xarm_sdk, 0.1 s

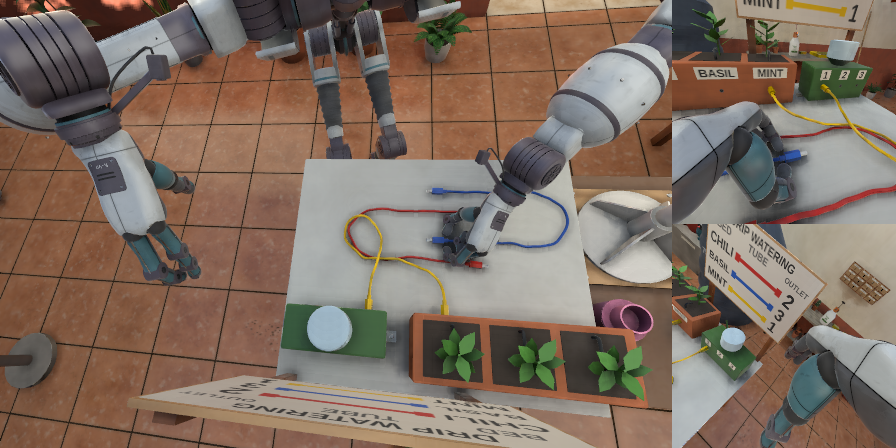R 644 -345 347, 0 0 -100, 100 0 0, 119, tips 21 -14 152, 30 130 154, 6 130 155. L 658 109 0, -14 -56 -82, -97 25 -1, 13, tips 25 -35 133, 26 -82 135, 9 -54 93. Base. Camera 865 -83 792, -36 -7 -93, 17 98 -14
right.set_servo_cartesian([644.1, -345.3, 347.1, 180.0, 0.0, 90.0])
right.set_gripper_position(850)
right.move_thumb(21.3, -13.6, 151.9)
right.move_index(29.9, 129.6, 153.6)
right.move_middle(5.7, 130.3, 154.5)
left.set_servo_cartesian([657.7, 108.5, 0.1, -179.0, -35.4, -105.3])
left.set_gripper_position(89)
left.move_thumb(24.6, -35.1, 133.0)
left.move_index(25.7, -81.9, 135.2)
left.move_middle(8.7, -54.1, 92.6)
base.move(0.0, 0.0, 0.0)

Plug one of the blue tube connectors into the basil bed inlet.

right.set_servo_cartesian([644.8, -345.1, 346.5, 180.0, 0.0, 90.0])
right.move_thumb(21.2, -13.5, 151.9)
left.set_servo_cartesian([658.0, 108.2, -2.3, -178.9, -35.3, -105.4])
left.set_gripper_position(93)
left.move_thumb(23.9, -34.6, 133.7)
left.move_index(25.6, -81.7, 135.9)
left.move_middle(8.7, -54.5, 92.1)
base.move(0.1, -0.1, 0.0)
